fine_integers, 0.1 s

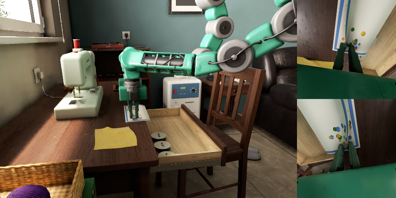R 400 -209 108, 0 1 -100, 100 -1 0, 14. L 399 -33 108, 0 0 -100, -100 1 0, 13. Base. Camera 451 789 436, -13 -95 -28, -99 14 -2
40015,-20900,10847,-22289,-22114,-118,1424,39921,-3321,10831,22131,-22254,-23,1339,0,0,0

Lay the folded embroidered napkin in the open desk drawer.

41269,-20868,11647,-22281,-22109,-119,1570,41175,-3288,11731,22124,-22248,-42,1571,12,15,0
